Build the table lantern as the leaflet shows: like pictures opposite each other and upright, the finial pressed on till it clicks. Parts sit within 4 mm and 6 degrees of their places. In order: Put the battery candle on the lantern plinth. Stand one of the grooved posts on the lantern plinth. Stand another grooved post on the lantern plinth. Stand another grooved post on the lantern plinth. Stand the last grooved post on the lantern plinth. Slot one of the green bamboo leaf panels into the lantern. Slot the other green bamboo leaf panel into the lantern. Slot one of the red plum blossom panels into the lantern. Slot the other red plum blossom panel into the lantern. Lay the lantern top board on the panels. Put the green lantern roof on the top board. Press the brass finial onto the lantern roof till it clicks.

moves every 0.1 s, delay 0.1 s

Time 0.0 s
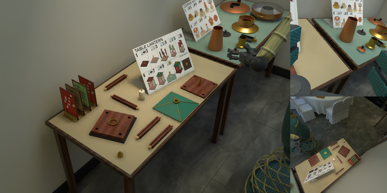C539 R633739645479524595598502521112e722644636

hold
R500498500
R500494500e500494500
R500489500e499488500
R500484499e499483500
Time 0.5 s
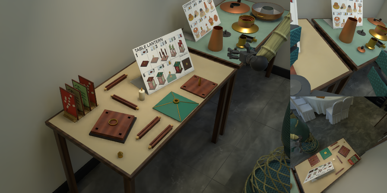C539 R633736645479524595598502521112e722642636

R500479499e501480500
R500474500e503478500
R500474500e504478500
R500478500e502479500
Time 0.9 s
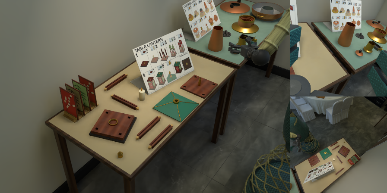C539 R634725645479524595598502521112e723632636

R500480500e500480500
R500481500e499480500
R500480500e499480500
R500479500e500479500
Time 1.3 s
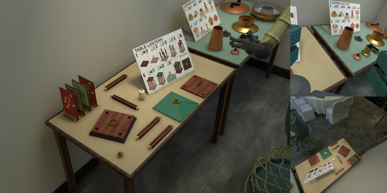C539 R634717645479524595598501521112e723623636

R500479500e500479500
R500480500e499480500
R500480500e499480500
R500480499e499479500
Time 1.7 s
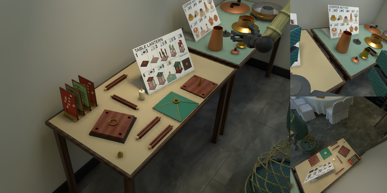C539 R634708645479524595598501521112e723614636

R500478499e500479499
R500479500e500479500
R500480500e499479500
R500480500e499479500
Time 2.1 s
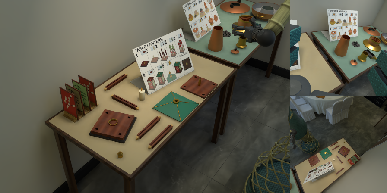C539 R634699645479524595598502521112e723605636

R499479500e500479500
R500479500e500480500
R500483500e497481500
R500489500e495484500
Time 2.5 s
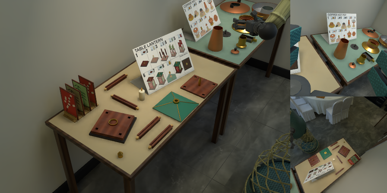C539 R634691645479524595598502521112e722596636

R500494500e497491500
hold
hold
hold
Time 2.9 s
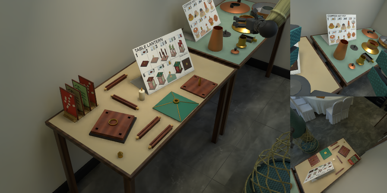C539 R634689645479524595598501521112e722594636

B500500505
B499500513
R499500499 B498500521
B498500529
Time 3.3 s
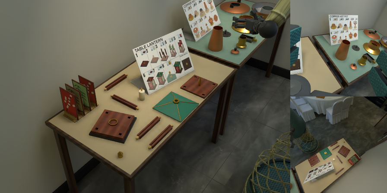C539 R630689641476524594597502524112e719594635

B498500537
R499500499 B497500544
B496500551
B496500558
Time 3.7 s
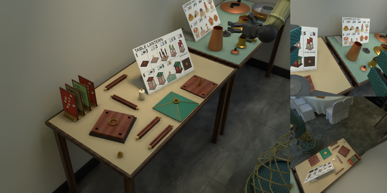C539 R619689626464524590593502537112e707594631

B495500564
R499500500 B495500568
B495500573
R500499499 B495500577
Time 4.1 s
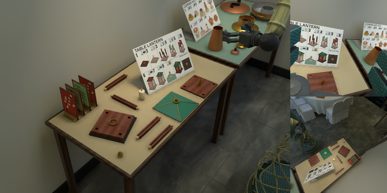C539 R605689599447524581584502555112e691594623

B494500579
B494500581
B494500583
B494500583
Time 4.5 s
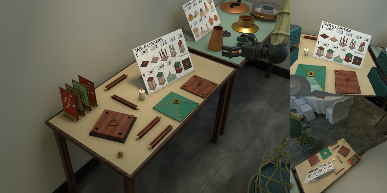C539 R597689565428524566568502573112e674594608

B494500582
B494500581
B494500579
B494500576
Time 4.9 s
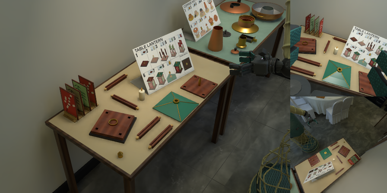C539 R597689530415524546548501588112e661594591

B495500572
B495500567
B495500561
B496500556
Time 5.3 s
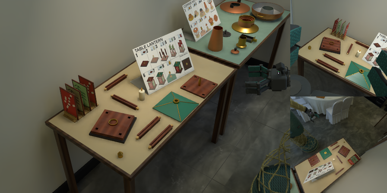C539 R604689501407524528529501596112e654594574

B497500549
R499500501 B497500541
B497500533
B498500526
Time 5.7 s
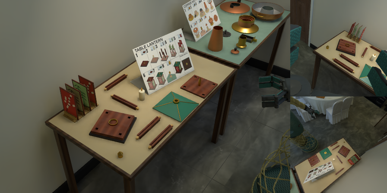C539 R611689484404524516516501599112e652594563

B499500518
R499500501 B499500509
hold
hold
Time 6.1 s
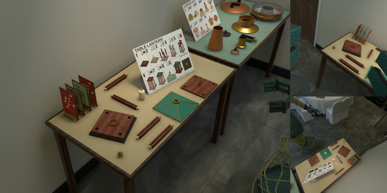C539 R613689479404524512513501599112e651594560

hold
hold
R492505508500500500460
R482511518500500500460
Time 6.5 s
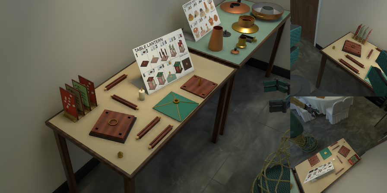C539 R612690481404524512513501599111e650594561

R469516528500500499460
R461519535500501497463
R458520538499502496500
R458521539499502495500
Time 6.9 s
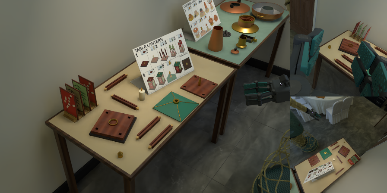C539 R597698495405527513514502599058e641598573

R459521539500501495500
R459520540500502494500
R460521541499502493500
R461521542499502493500
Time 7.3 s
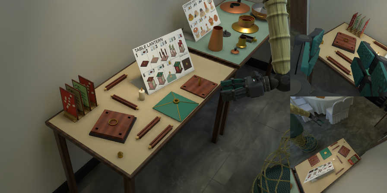C539 R576708514409537516518501598058e631604591

R462521543499502494500
R462521543499502494500e489516544
R463521543499502494500e491516543
R465521544499502494500e492518544
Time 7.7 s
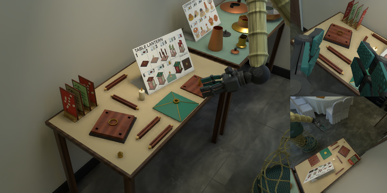C539 R562716531412545518520501598058e625612611

R466523545499502493500e494520544
R467523546499502493500e496520542
R468523546498502494500e497520541
R469523546498502494500
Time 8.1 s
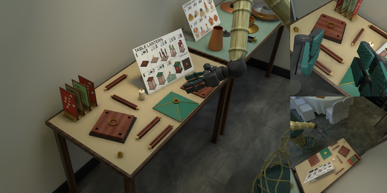C539 R547726551418553520523500597058e623620629

R470525547499502494500
R471525547499502494500
R472526546498502494500
R473526546498502494500
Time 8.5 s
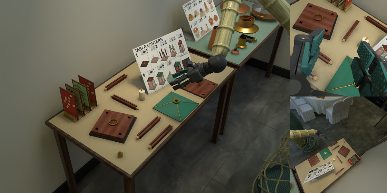C539 R534738571424561521526500596058e623630645

R474528547499502494500
R475530547499502494500
R476531546498502495500
R477532545498502495500e498520517
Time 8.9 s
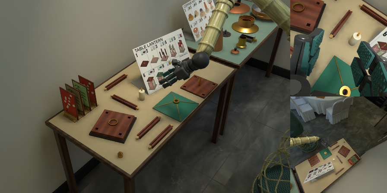C539 R522751592430569521529500596058e623640656

R478535543499502496500
R478537539500501498500
R479541535500500499500
R480541530500500499500
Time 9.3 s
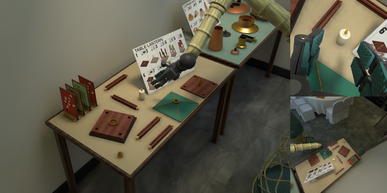C539 R513768610434572522531500595058e619651660

R485535519
R490525508
R495512502
hold
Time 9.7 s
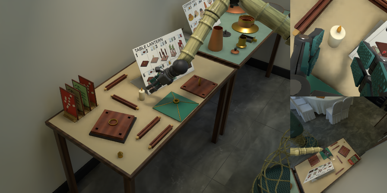C539 R507780616435572522531499595058e615658660

hold
R501499498
hold
hold
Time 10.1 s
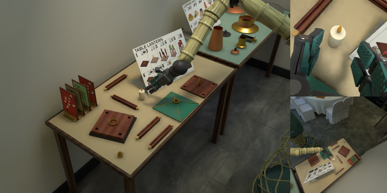C539 R507780615435572522531499595058e615658660

R500499499
R500499498
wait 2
R501499500
hold
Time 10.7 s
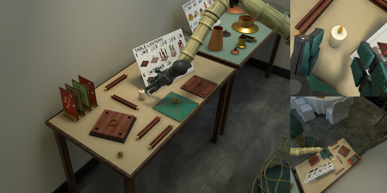C539 R507780615435572522531499595058e615658660

R500497500
R500493499e500493500
R500486499e500485499
R501479499e501480500
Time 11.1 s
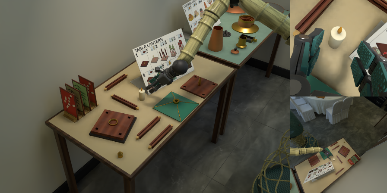C539 R507777615435572522531499595058e615655660

R501474500e503477501
R500476500e502478501
R500479499e500480500
R500481499e500480500
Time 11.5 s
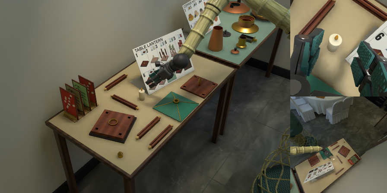C539 R508767615435572522531499595058e616646660

R500480499e500480500
R501479500e500480500
R501480500e500480500
R500481499e500481500
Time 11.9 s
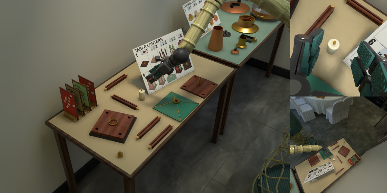C539 R508758615435572522531499595058e616637660

R500481499e500481500
R500480500e500481500
R500480500e500481500
R501484499e499483500
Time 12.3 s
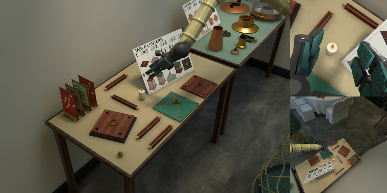C539 R507750615435572522531499595058e616629660

R501490499e497487499
Re498495500
hold
R500500500
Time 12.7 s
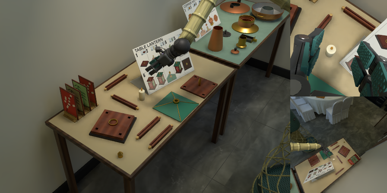C539 R508747615435572522531499595058e615626660

hold
hold
R501499500 B502500501
B509500504
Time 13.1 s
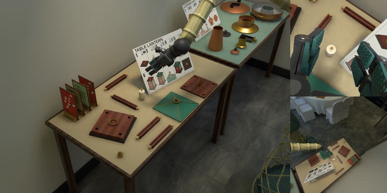C539 R507747615434572522531499595058e615626660

B519500507
B528500509
B538500511
B546501515
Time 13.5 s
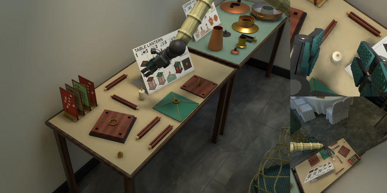C539 R496747607434572520529499596058e600626654

B553501517
B558501517
B561501519
B563501521
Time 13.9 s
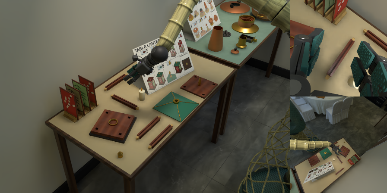C539 R470747588433572517524499597058e570626639

R500499498 B562501520
R500499498 B559501519
B555501518
R502498501 B549501516
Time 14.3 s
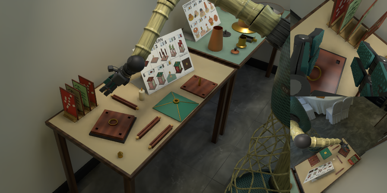C539 R439747562432572512517499598058e539626622

B541501513
B532500510
B522500507
R503497501 B512500505
